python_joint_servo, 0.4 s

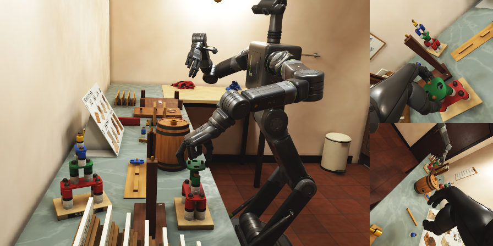R joints 48 45 -20 128 91 -88 -32, 359 -139 342, 34 12 -93, -3 99 11, 39, tips 15 20 124, 24 73 126, 6 74 126, -10 40 66, -21 39 60. L joints 41 85 -49 66 106 -47 -27, 430 656 183, 0 0 -100, -100 0 0, 53, tips 15 -10 124, 24 -78 125, 6 -78 125, -10 -42 56, -22 -41 51. Torso joints 388. Base. Camera 577 1632 602, -11 -95 -28, -99 10 5
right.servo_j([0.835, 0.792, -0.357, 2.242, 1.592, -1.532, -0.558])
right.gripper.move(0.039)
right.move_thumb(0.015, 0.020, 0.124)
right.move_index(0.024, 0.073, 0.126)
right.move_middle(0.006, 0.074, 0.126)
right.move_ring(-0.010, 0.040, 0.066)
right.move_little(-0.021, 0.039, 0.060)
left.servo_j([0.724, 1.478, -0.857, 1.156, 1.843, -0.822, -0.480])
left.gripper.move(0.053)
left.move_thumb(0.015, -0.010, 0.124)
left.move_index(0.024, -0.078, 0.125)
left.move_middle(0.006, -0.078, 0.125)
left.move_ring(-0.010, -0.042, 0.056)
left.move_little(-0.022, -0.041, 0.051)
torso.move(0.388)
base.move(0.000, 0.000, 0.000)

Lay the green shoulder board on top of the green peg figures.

right.move_ring(-0.010, 0.040, 0.065)
left.servo_j([0.693, 1.465, -0.867, 1.143, 1.865, -0.783, -0.502])
left.gripper.move(0.038)
left.move_thumb(0.015, -0.024, 0.123)
left.move_index(0.023, -0.071, 0.125)
left.move_middle(0.006, -0.071, 0.123)
left.move_little(-0.021, -0.041, 0.051)
